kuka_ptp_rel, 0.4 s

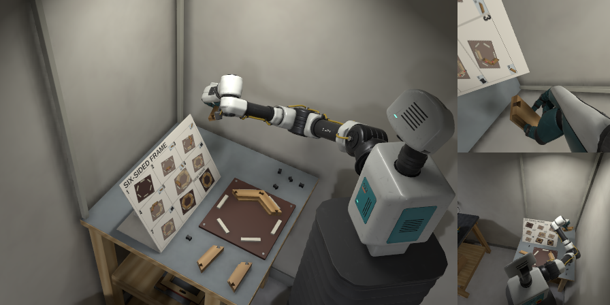R joints 19 58 101 18 -104 15, 385 -614 285, -39 -39 -83, 82 -55 -12, 16, tips 15 25 124, 15 67 126, 7 45 62, -10 42 56, -22 42 51. Torso joints 462. Base. Camera 641 731 1390, -16 -70 -70, -98 16 7

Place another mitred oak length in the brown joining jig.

PTP_REL {A1 -6.42, A2 -10.26, A3 13.97, A4 -10.88, A5 -5.40, A6 5.75}
GRIP(1.2)
